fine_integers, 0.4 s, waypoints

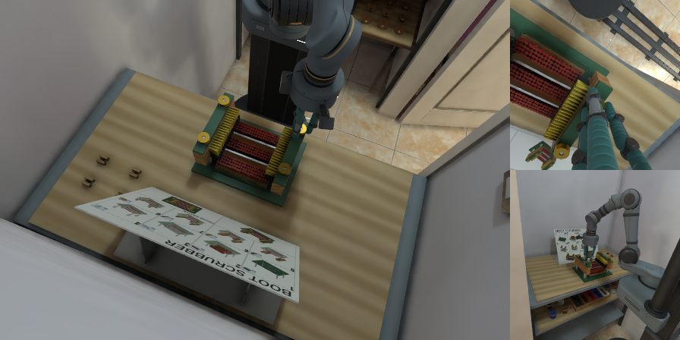R 433 192 150, -1 0 -100, -97 26 1, 27. Base. Camera 887 208 838, -40 -11 -91, -37 93 5
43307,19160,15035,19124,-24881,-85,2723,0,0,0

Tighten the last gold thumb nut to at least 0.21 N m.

43301,19150,15039,7313,-30485,73,2149,2,-4,0
